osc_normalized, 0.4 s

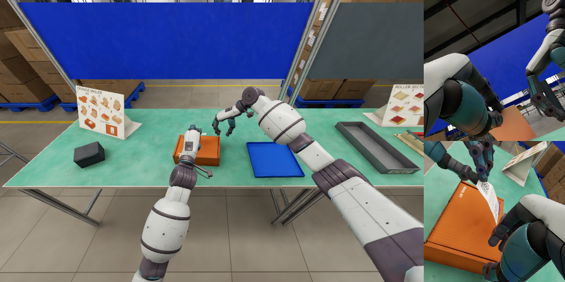R 768 -65 160, -5 4 -100, 25 97 3, 30, tips 21 33 153, 30 83 155, 6 84 154. L 699 67 210, 88 -10 -47, -47 -3 -88, 0, tips 22 -49 152, 30 -65 154, 5 -66 154. Base. Head 0 45. Camera 172 0 689, 71 0 -71, 0 -100 0

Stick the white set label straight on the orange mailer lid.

[0.000, 0.000, 0.000, 0.000, 0.000, 0.000, 0.49, 0.000, 0.000, 0.000, 0.000, 0.000, 0.000, 0.000, 0.000, 0.000, 0.044, -0.001, -0.112, 0.000, 0.000, 0.000, 1.00, 0.000, 0.000, 0.000, 0.000, 0.000, 0.000, 0.000, 0.000, 0.000, 0.000, 0.000, 0.000, 0.000, 0.000]
